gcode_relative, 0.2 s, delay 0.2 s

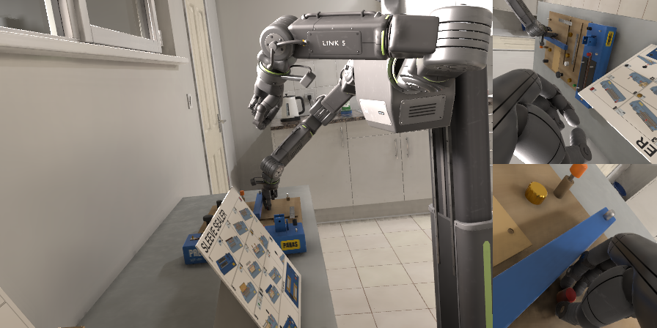R 384 -550 22, 0 0 -100, 8 -100 0, 13, tips 13 27 105, 20 51 106, 5 53 105, -8 33 55, -18 33 50. L 474 269 427, 57 -2 -82, 33 92 21, 0, tips 15 -31 90, 16 -48 92, 5 -37 63, -9 -34 56, -18 -33 50. Base. Camera 572 1226 535, -7 -98 -18, -99 9 -13

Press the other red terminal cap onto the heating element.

T1 G91 G1 X0.0 Y0.0 Z0.0 A0.0 B0.0 C0.0 S0.0
T1 M100 (thumb) -0.1 -4.6 -0.8
T1 M100 (index) -0.8 3.9 0.2
T1 M100 (middle) 0.0 -3.2 0.1
T2 G91 G1 X0.0 Y0.0 Z0.0 A0.0 B0.0 C0.0 S0.5
